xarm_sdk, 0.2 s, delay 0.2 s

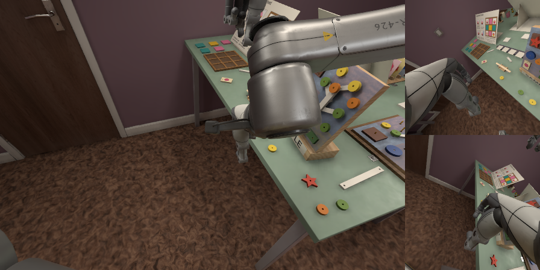R 444 0 164, 0 0 -100, 98 21 0, 24, tips 15 23 122, 17 79 123, 7 47 81, -11 43 71. L 591 25 353, 0 0 -100, -95 -30 0, 24, tips 15 -23 122, 17 -79 123, 6 -47 80, -11 -43 71. Base. Head 12 46. Camera 133 17 514, 68 15 -72, 21 -98 0
right.set_servo_cartesian([444.4, -0.3, 163.8, 179.8, -0.1, 101.9])
right.set_gripper_position(193)
right.move_thumb(15.2, 23.0, 122.2)
right.move_index(16.8, 78.7, 123.3)
right.move_middle(7.0, 46.9, 80.6)
right.move_ring(-10.7, 43.4, 71.4)
left.set_servo_cartesian([591.3, 24.9, 353.2, 180.0, 0.0, -72.5])
left.set_gripper_position(196)
left.move_thumb(15.2, -23.1, 122.2)
left.move_index(16.9, -78.9, 123.5)
left.move_middle(6.5, -47.4, 79.7)
left.move_ring(-10.7, -43.3, 71.1)
base.move(0.0, 0.0, 0.0)
head.move(12.4, 45.9)

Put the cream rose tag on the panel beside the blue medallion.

right.set_servo_cartesian([445.0, 0.5, 163.5, 179.9, 0.0, 101.9])
right.move_thumb(14.8, 23.1, 122.2)
right.move_index(16.2, 78.8, 123.5)
right.move_middle(6.5, 46.9, 80.5)
right.move_ring(-10.8, 42.7, 71.4)
left.set_servo_cartesian([591.7, 25.7, 353.0, 179.9, 0.0, -72.5])
left.move_thumb(14.8, -23.1, 122.2)
left.move_middle(6.3, -47.2, 79.6)
left.move_ring(-10.8, -43.1, 71.2)
base.move(99.3, 57.0, -3.2)
